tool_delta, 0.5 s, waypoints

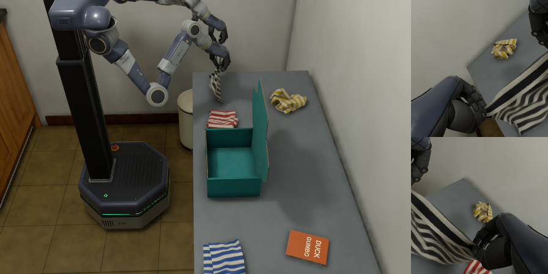R 56 1044 1546, 4 100 1, 99 -4 16, 0, tips 16 44 122, 21 58 124, 4 58 124, -13 54 122, -27 57 109. L 52 1044 1741, 3 100 -1, -99 3 12, 0, tips 16 -43 121, 21 -57 124, 4 -58 124, -12 -55 122, -28 -57 109. Base. Camera 2044, 0 69 72, 100 0 0

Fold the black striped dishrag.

R506455469500500500500t501506498i499495499m500499500r500500500l500501500 L507546469500500500500t500495498i500504499m500500500r500500500l500500500 B500500500
